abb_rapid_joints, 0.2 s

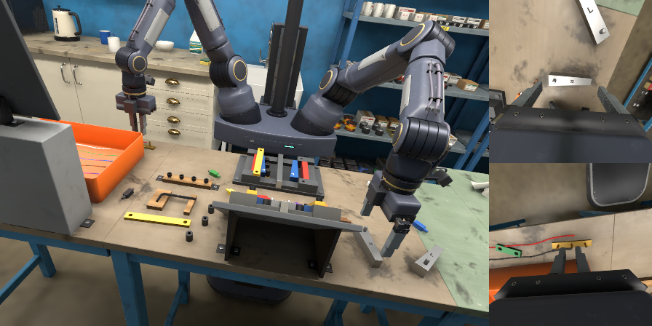R joints 32 13 -12 116 -19 39 -26, 296 -447 59, 0 0 -100, 5 100 0, 18. L joints 9 51 14 66 -33 67 -69, 601 243 70, 0 0 -100, 99 12 0, 110. Torso joints 580. Base. Camera 1085 -26 487, -85 -6 -52, -14 99 10
T_ROB_R: MoveAbsJ [31.7,13.0,-11.9,116.3,-19.3,38.7,-26.5], vmax, fine, tool0;
T_ROB_R: g_MoveTo 18.3;
T_ROB_L: MoveAbsJ [9.2,51.2,13.6,66.4,-33.4,66.9,-69.2], vmax, fine, tool0;
T_ROB_L: g_MoveTo 110.0;
Set_torso [580.4];
Set_base [0.0,0.0,0.0];

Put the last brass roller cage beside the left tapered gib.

T_ROB_R: MoveAbsJ [32.0,14.1,-12.0,116.7,-18.9,36.8,-26.1], vmax, fine, tool0;
